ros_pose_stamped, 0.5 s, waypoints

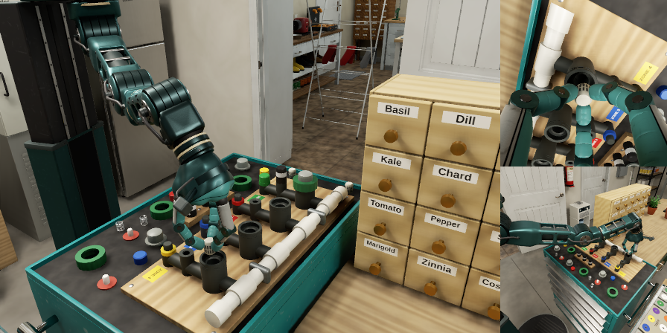R 578 -433 99, 0 0 -100, -92 39 0, 15, tips 0 -16 152, 14 8 152, -14 8 152. Base. Camera 846 -947 504, -31 85 -42, 94 33 -4
pose: {position: {x: 0.5779, y: -0.4325, z: 0.0987}, orientation: {x: -0.551, y: 0.834, z: 0.002, w: 0.001}}
gripper: {position: 0.0154}
thumb: {thumb_x: 0.0000, thumb_y: -0.0164, thumb_z: 0.1517}
index: {index_x: 0.0136, index_y: 0.0079, index_z: 0.1518}
middle: {middle_x: -0.0138, middle_y: 0.0080, middle_z: 0.1519}
base: {forward: 0.0000, left: 0.0000, turn_left: 0.000}

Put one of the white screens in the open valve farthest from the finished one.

pose: {position: {x: 0.5802, y: -0.4314, z: 0.0940}, orientation: {x: -0.552, y: 0.834, z: -0.001, w: 0.001}}
gripper: {position: 0.0020}
thumb: {thumb_x: 0.0000, thumb_y: -0.0051, thumb_z: 0.1463}
index: {index_x: -0.0016, index_y: -0.0007, index_z: 0.1433}
middle: {middle_x: 0.0016, middle_y: -0.0007, middle_z: 0.1433}
